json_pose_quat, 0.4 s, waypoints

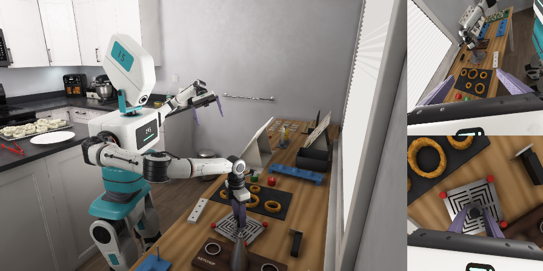R 599 -115 908, 10 6 -99, 57 -82 1, 46. L 372 284 1228, 42 -69 -59, -90 -24 -37, 128. Base. Camera 684 -983 1566, -25 91 -32, 96 26 0
{"right": {"position": [0.599, -0.115, 0.908], "rotation": [0.015, -0.952, -0.299, -0.059], "gripper": 0.046}, "left": {"position": [0.372, 0.284, 1.228], "rotation": [0.124, 0.653, -0.606, 0.437], "gripper": 0.128}, "base": [0.000, 0.000, 0.000]}

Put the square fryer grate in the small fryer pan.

{"right": {"position": [0.600, -0.113, 0.908], "rotation": [0.081, -0.916, -0.284, -0.271]}, "left": {"position": [0.372, 0.283, 1.228]}}
